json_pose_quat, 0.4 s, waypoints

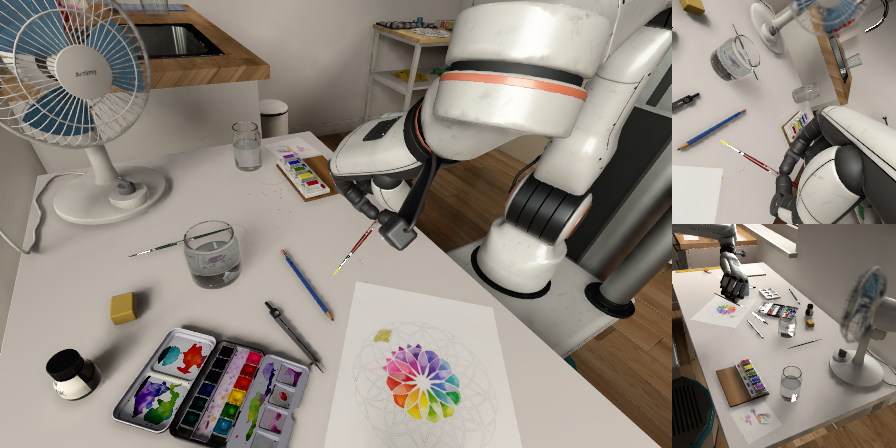R 425 -47 140, -42 -12 -90, 30 -95 -1, 0, tips 24 56 155, 27 77 156, 9 64 89, -15 61 80, -31 58 73. Base. Camera 686 247 436, -41 -66 -63, -87 48 7
{"arm": {"position": [0.425, -0.047, 0.140], "rotation": [0.028, 0.963, 0.149, -0.221], "gripper": 0.000, "thumb": [0.024, 0.056, 0.155], "index": [0.027, 0.077, 0.156], "middle": [0.009, 0.064, 0.089], "ring": [-0.015, 0.061, 0.080], "little": [-0.031, 0.058, 0.073]}, "base": [0.000, 0.000, 0.000]}

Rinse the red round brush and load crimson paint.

{"arm": {"position": [0.483, -0.118, 0.181], "rotation": [0.065, 0.927, 0.198, -0.311], "thumb": [0.026, 0.061, 0.152], "index": [0.028, 0.072, 0.153], "ring": [-0.014, 0.061, 0.080], "little": [-0.031, 0.059, 0.073]}}
